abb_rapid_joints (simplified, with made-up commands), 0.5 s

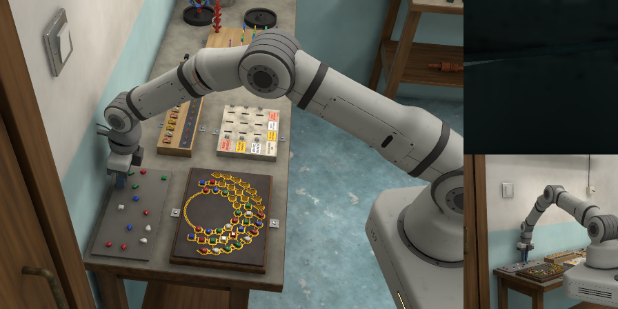R joints 29 64 66 3 42 -16, 690 -341 24, 14 -4 -99, -26 -96 0, 12. Torso joints 562. Base. Camera 597 565 995, -14 -70 -70, -99 16 3
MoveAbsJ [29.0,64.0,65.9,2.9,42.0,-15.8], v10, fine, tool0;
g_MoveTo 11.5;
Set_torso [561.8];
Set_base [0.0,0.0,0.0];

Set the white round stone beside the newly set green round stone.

MoveAbsJ [29.5,56.5,76.7,3.2,38.8,-16.6], v100, fine, tool0;
g_MoveTo 0.0;
Set_base [0.1,0.0,0.0];
